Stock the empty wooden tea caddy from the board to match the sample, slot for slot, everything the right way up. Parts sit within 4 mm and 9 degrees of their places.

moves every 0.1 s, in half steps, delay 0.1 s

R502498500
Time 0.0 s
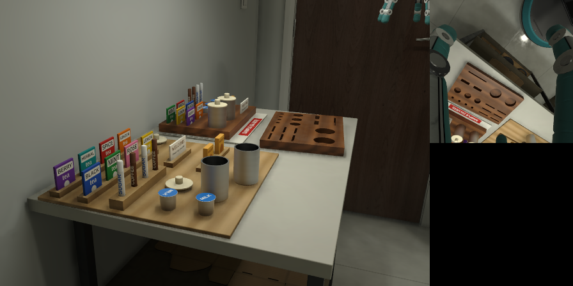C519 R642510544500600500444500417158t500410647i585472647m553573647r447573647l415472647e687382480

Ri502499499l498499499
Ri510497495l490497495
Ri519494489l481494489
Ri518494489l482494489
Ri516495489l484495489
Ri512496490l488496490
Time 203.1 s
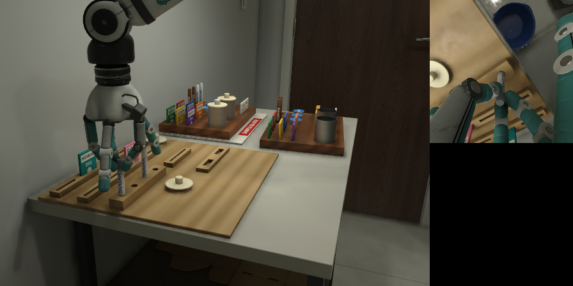C519 R462570422500600500406500533007t500489646i596469642m506509647r492510646l411471645e556463429

R509406509
R518396527
R532398548
R547420569
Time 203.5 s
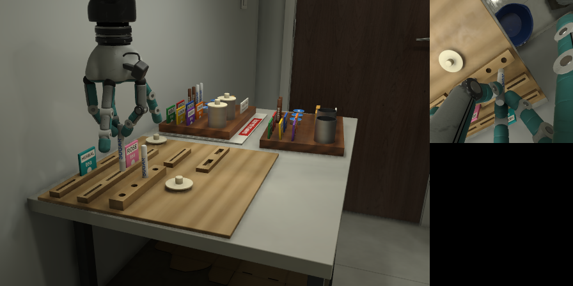C519 R465550426500600500406500533007t500489646i596469642m506509647r492510646l411471645e563449432

R561444586
R565470597500498500500
R568488601
R570498601
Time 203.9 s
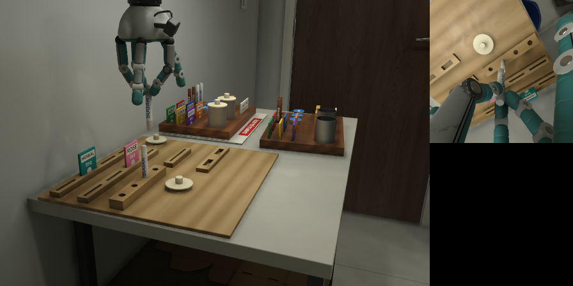C519 R478540445499600500405499532007t500489646i596469642m506509647r492510646l411471645e573436440

R570498601500498498500
R570498601
R570498603
R570498603
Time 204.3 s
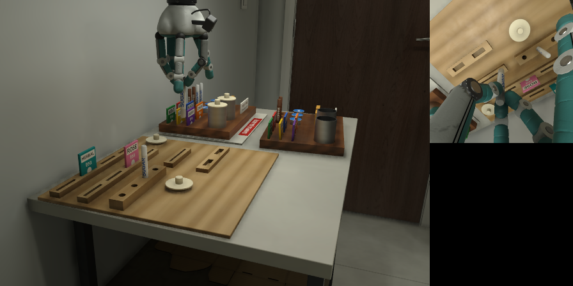C519 R493540468500600499405500531007t500489646i596469642m506509647r492510646l411471645e582429449

R568498601500498500500
R568498601m495495497
R570498601
R570498601502498500500
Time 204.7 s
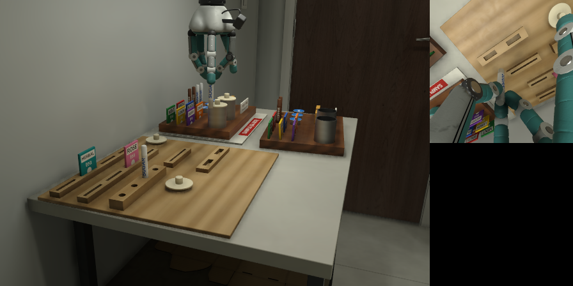C519 R507540490499600499405500530007t500489646i596469642m506509647r492510646l411471645e590425457

R570498601
R570498601
R570498601500498498500
R568498601
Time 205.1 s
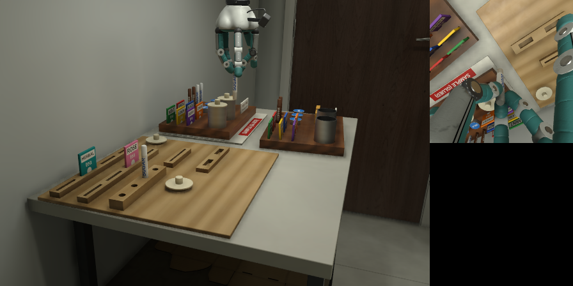C519 R523540512499600499404500529007t500489646i596469642m506509647r492510646l411471645e596424465

R568498601
R570498601502500500500
R570498601502498500500
R568498599
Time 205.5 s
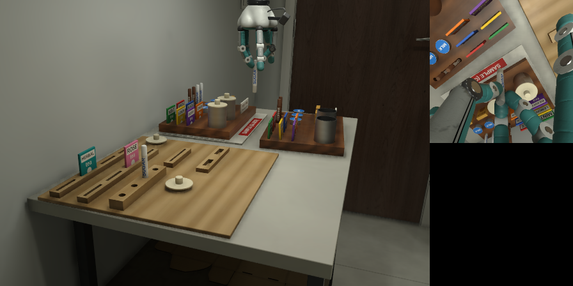C519 R537540535500600499404500528007t500489646i596469642m506509647r492510646l411471645e600426474

R568500599
R568504599
R567512597
R554540580502498500500
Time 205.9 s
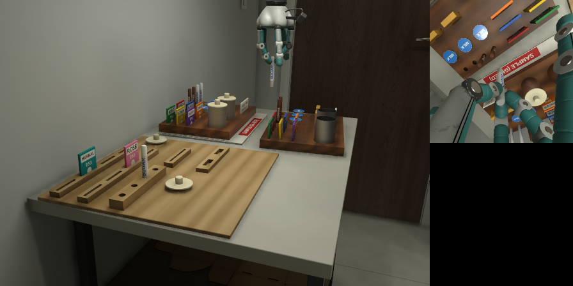C519 R552541557500600499404500527007t500489646i596469642m506509647r492510646l411471645e604431485

R538576555
R522592530
R511586513
R506566504
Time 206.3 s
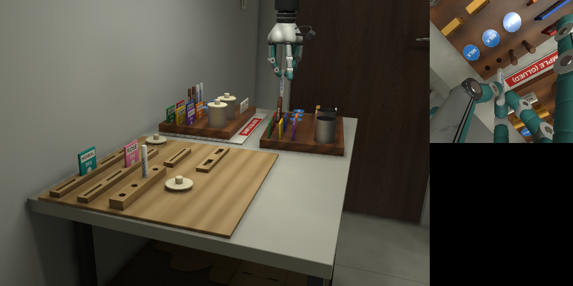C519 R559557568500600499404500526007t500489646i596469642m506509647r492510646l411471645e603441495

R504544498
R502522498
R500508498
R500500498
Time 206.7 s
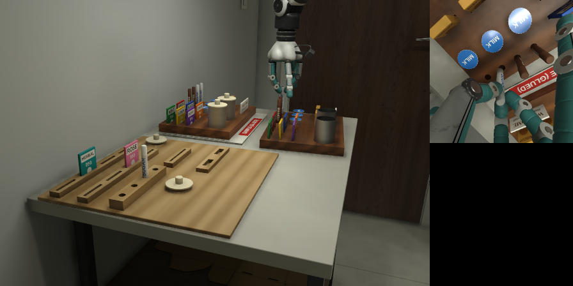C519 R560566569500600500404500526007t500489646i596469642m506509647r492510646l411471645e602444497

hold
hold
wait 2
R500498494
hold
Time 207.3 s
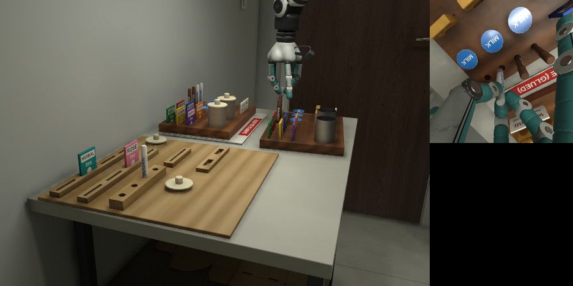C519 R560566569500600500404500526007t500489646i596469642m506509647r492510646l411471645e602444497

hold
hold
hold
R504500498500500502500
R504504496498500504500
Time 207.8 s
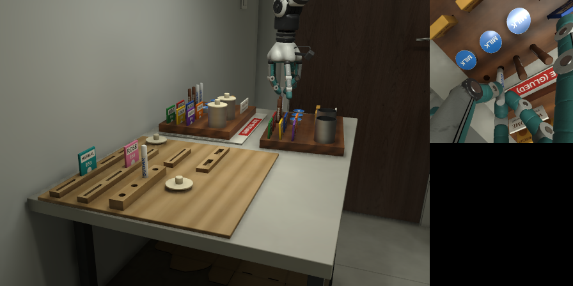C519 R560567568499600500404500526007t500489646i596469642m506509647r492510646l411471645e602444497

R502508496
R502508498
R500508498
R502508498
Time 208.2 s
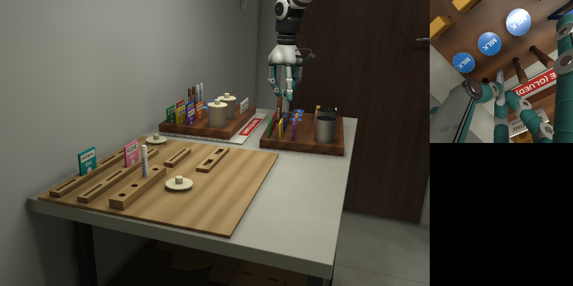C519 R560569568498600499404499526007t500489646i596469642m506509647r492510646l411471645e602445498

R502510498
R502510498
R500508498
R500506498
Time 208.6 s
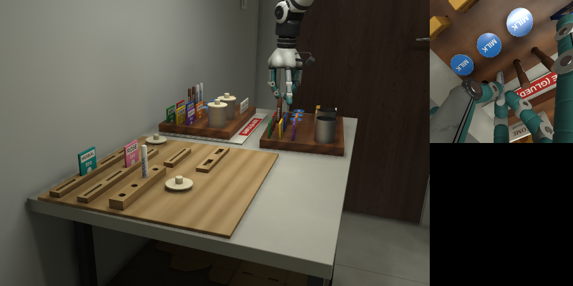C519 R560571568498600499404499526007t500489646i596469642m506509647r492510646l411471645e601446499

R502502498
hold
hold
hold
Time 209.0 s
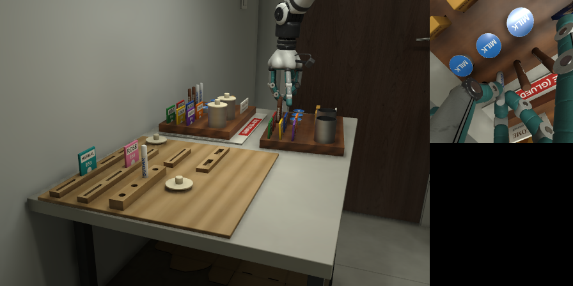C519 R560572568498600499404499526007t500489646i596469642m506509647r492510646l411471645e601447499

hold
Rt499506497m497495497r504496497
Rt500502499m499498499r502498499
Rt500499500m500501500r499500500
Rm500501500r499501500
Rm500501500
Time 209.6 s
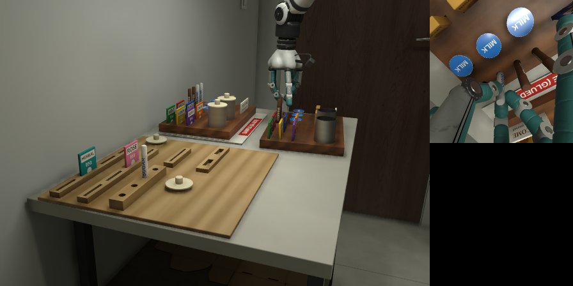C519 R560572568498600499404499526009t500488647i596469642m507509647r492511647l411471645e601446499

Rt500499500m501501500r500501500
Rt500497500m502502500r499502500
Rt500493500i505498497m505506500r497505500l493498496
Ri509497494r496505500l487496492
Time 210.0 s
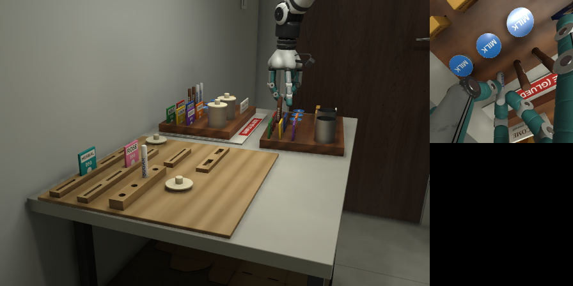C519 R560572568498600499404499526014t500485647i597469642m508512647r490513647l410471645e601447499

R502492498t500499500m501501500r500501500l487496492
R500472498t500499500i506498495m501502500r499502500l487496492
R495452492t500497500i504499497m502503499r498503500l490497493
R480444467502502500500i504499497r498502500l491497493
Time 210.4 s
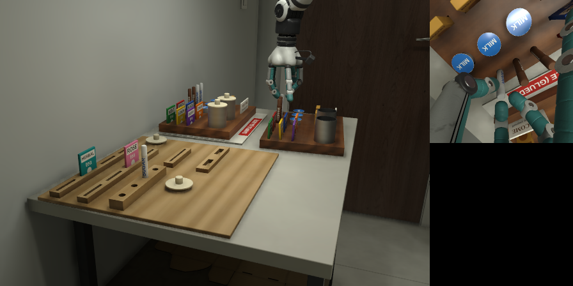C519 R559567568498600499404498526022t500481647i603466637m511515647r488516647l394466635e602444497

R459446441i505498496l493498494
R444458416
R435472405i504499496
R430482401i504499496
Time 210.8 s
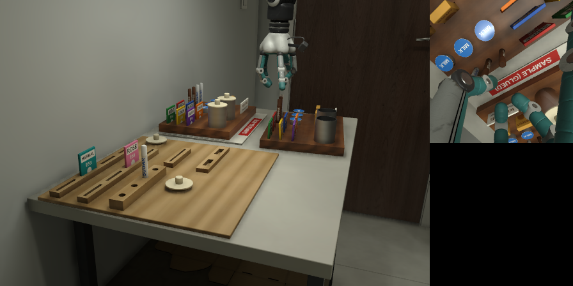C519 R548558551499600500404498527027t500478647i608465634m513518646r487518647l388464630e599435486

R430488401498502500500
R430490401i507498494
R430492401
R430494401500502500500
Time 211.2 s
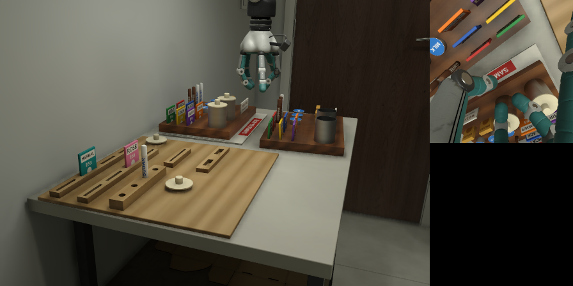C519 R532556529499600500404499528027t500478647i610464631m513518646r487518647l388464630e593431475

R432496399i503499497
R430496401
R430496401498502500500
R432498401
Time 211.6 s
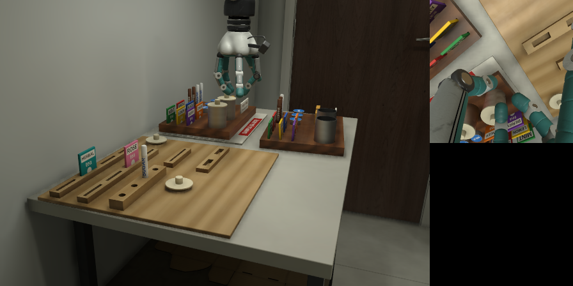C519 R516555507499600500405499530027t500478647i612464630m513518646r487518647l388464630e586431466

R430498401500502500500
R431500403
R431500403
R433502403498502500500
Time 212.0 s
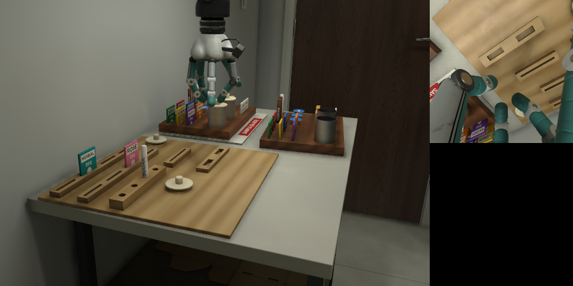C519 R500556485500600501405500531027t500478647i612464630m513518646r487518647l388464630e579434457

R433504403
R433504403
R433504403500502502500
R433508403
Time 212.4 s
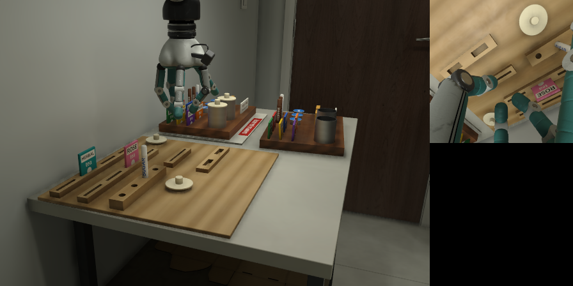C519 R485557463500600501405500532027t500478647i612464630m513518646r487518647l388464630e570440447

R435512409
R444516422
R457520439
R475522462
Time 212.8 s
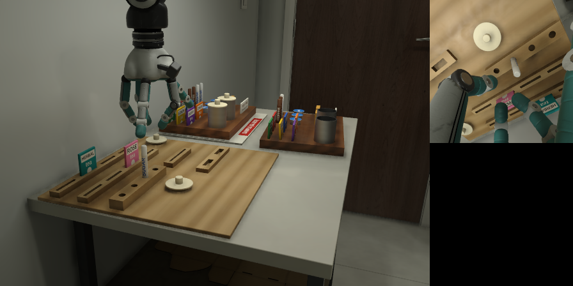C519 R472561446500600501405500533027t500478647i612464630m513518646r487518647l388464630e562450440

R489522481
R496512494
hold
hold
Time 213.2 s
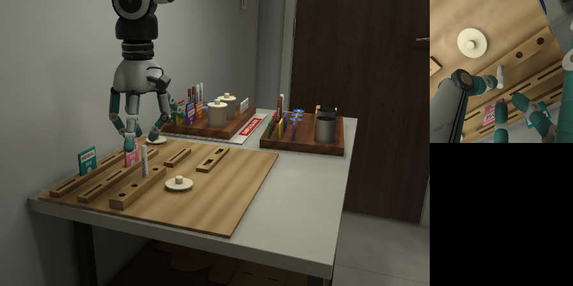C519 R470564443500600500405500533027t500478647i612464630m513518646r487518647l388464630e560453439

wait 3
R504498504
hold
hold
R504502502t500501500i501499499
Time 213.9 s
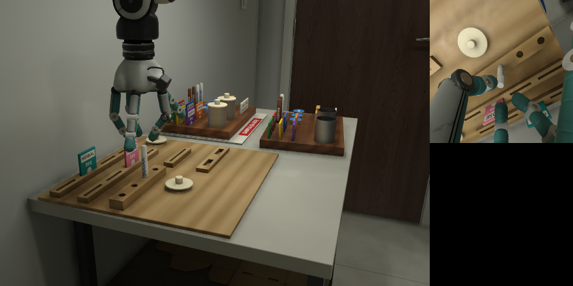C519 R470564443500600500405500533027t500478647i612464630m513518646r487518647l388464630e560453439

R504524502t500504500m498498500r502497500
R504544502t500505500m497497500r503496500
R502538500t500505500i501500499r503496500
R502520500498502500500t500505500m498496500r503496500
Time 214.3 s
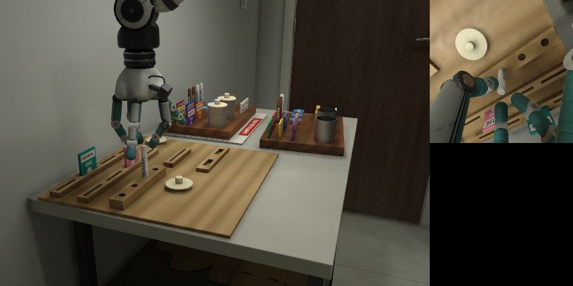C519 R470571443500600500405500533021t500482647i612463630m511516646r489515647l388464630e558457439

Rt500505500m498496500r503496500
R502498502500500500500t500505500m498496500r503496500
R502498502t500506500m497496500r504495500
Rt500506500m497496500r504495500
